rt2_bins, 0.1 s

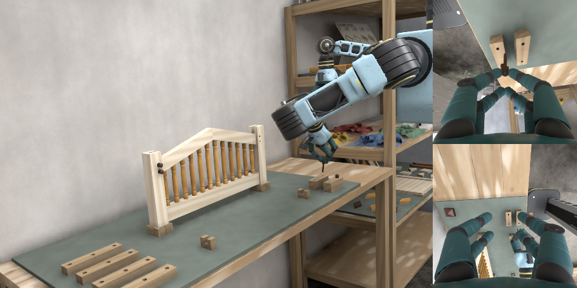R 531 -226 317, -2 0 -100, -100 0 2, 40, tips 18 -28 131, 19 28 131, -19 28 131, -19 -28 130. L 453 -76 142, 1 -50 -87, 99 -12 8, 8, tips 19 12 130, 19 -12 130, -19 -6 130, -19 5 130. Base. Camera -349 1189 485, 73 -66 -18, -68 -72 -8

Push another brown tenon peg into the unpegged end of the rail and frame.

0 128 128 128 128 128 128 163 128 128 128 128 128 128 128 128 128 128 128 128 132 132 130 136 119 120 255 128 128 128 128 128 128 128 128 128 128 128 128 128 128 128
